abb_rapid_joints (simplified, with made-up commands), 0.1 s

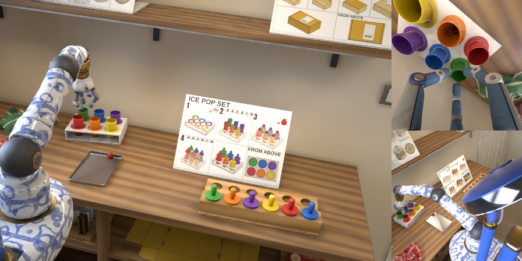R joints -1 59 25 51 -23 62 -82, 719 141 134, 20 6 -98, -24 97 1, 31, tips 0 -23 146, 21 12 146, -20 11 146. Torso joints 582. Base. Camera -800 -649 957, 86 17 -48, 23 -97 8
MoveAbsJ [-1.4,59.1,25.0,50.6,-23.4,62.1,-82.3], v10, fine, tool0;
g_MoveTo 31.0;
Set_thumb [0.0,-23.5,146.2];
Set_index [20.6,11.6,146.4];
Set_middle [-20.4,11.3,146.2];
Set_torso [582.3];
Set_base [0.0,0.0,0.0];

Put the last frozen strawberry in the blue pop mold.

MoveAbsJ [4.4,52.6,26.2,63.7,-22.9,58.4,-86.0], v600, fine, tool0;
g_MoveTo 31.3;
Set_thumb [0.0,-23.7,146.2];
Set_index [20.7,11.7,146.3];
Set_middle [-20.6,11.6,146.2];
Set_base [0.0,0.2,0.0];
